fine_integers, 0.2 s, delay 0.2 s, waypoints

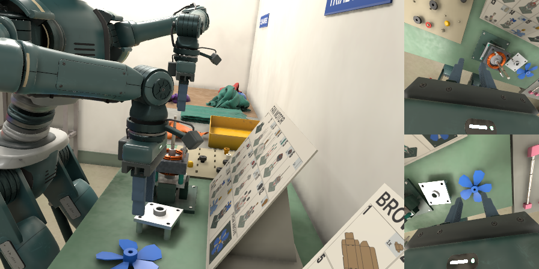R 361 -300 125, 1 1 -100, 1 -100 -1, 43. L 340 84 230, -1 -1 -100, 25 -97 1, 35. Base. Camera 520 -864 421, -12 96 -27, 98 15 11
36070,-30019,12475,-31334,-122,-120,4332,33985,8371,23042,31100,3945,-134,3535,0,0,0

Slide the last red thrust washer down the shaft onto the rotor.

36042,-29974,12463,-31412,0,6,4332,33636,17419,19042,30475,7574,-129,3535,-47,-23,-1
